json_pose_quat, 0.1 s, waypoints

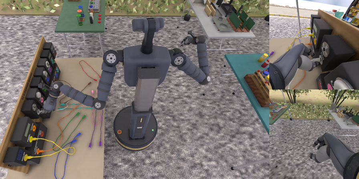R 407 -398 1117, 19 50 -85, 94 -34 0, 13, tips 15 27 124, 16 67 126, 6 43 74, -10 40 66, -22 39 60. L -151 734 987, -8 67 -74, 99 12 0, 3, tips 15 -35 124, 17 -62 126, 7 -45 63, -10 -43 55, -22 -42 51. Base. Camera -717 177 2057, 56 -9 -82, -8 -100 6
{"right": {"position": [0.407, -0.398, 1.117], "rotation": [0.156, -0.788, -0.551, -0.227], "gripper": 0.013, "thumb": [0.015, 0.027, 0.124], "index": [0.016, 0.067, 0.126], "middle": [0.006, 0.043, 0.074], "ring": [-0.010, 0.040, 0.066], "little": [-0.022, 0.039, 0.060]}, "left": {"position": [-0.151, 0.734, 0.987], "rotation": [0.271, -0.619, -0.696, -0.243], "gripper": 0.003, "thumb": [0.015, -0.035, 0.124], "index": [0.017, -0.062, 0.126], "middle": [0.007, -0.045, 0.063], "ring": [-0.010, -0.043, 0.055], "little": [-0.022, -0.042, 0.051]}, "base": [0.000, 0.000, 0.000]}

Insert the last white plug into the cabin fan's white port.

{"right": {"rotation": [0.155, -0.786, -0.552, -0.230], "index": [0.016, 0.067, 0.125], "little": [-0.021, 0.039, 0.060]}, "left": {"position": [-0.152, 0.733, 0.987], "rotation": [0.270, -0.622, -0.693, -0.245], "gripper": 0.009, "thumb": [0.015, -0.031, 0.124], "index": [0.017, -0.067, 0.126], "ring": [-0.010, -0.044, 0.055]}, "base": [0.000, 0.000, 0.001]}
